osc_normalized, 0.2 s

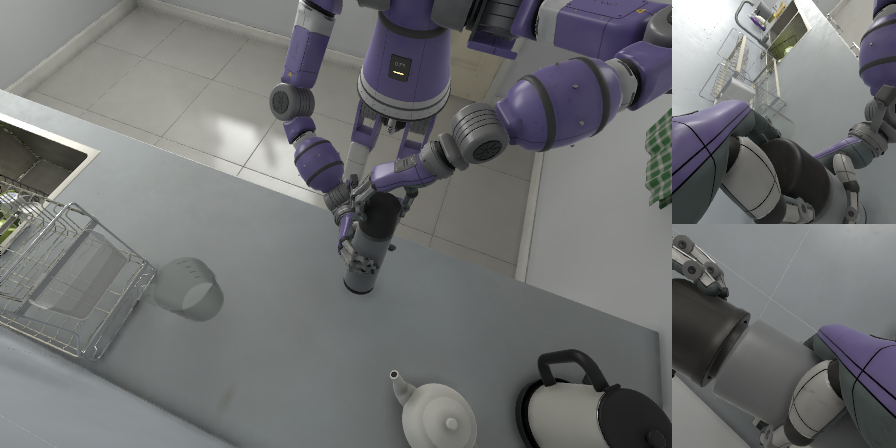R 504 120 169, 29 94 18, 90 -33 27, 47, tips 15 12 125, 21 78 124, 5 70 125, -13 75 121. L 461 94 274, 30 1 -96, -24 97 -6, 64, tips 20 -9 124, 20 -88 125, 2 -88 125, -13 -81 121. Camera 814 129 835, -45 -16 -88, -38 92 2

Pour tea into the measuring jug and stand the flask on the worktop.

[0.006, -0.004, 0.004, 0.017, 0.000, -0.066, 0.34, 0.000, 0.000, 0.000, 0.000, 0.000, 0.000, 0.000, 0.000, 0.000, 0.000, 0.000, 0.000, -0.009, -0.003, -0.006, -0.084, 0.000, 0.285, -0.03, -0.007, 0.001, 0.000, 0.000, 0.000, 0.000, 0.000, 0.000, 0.000, 0.000, 0.000, 0.000]
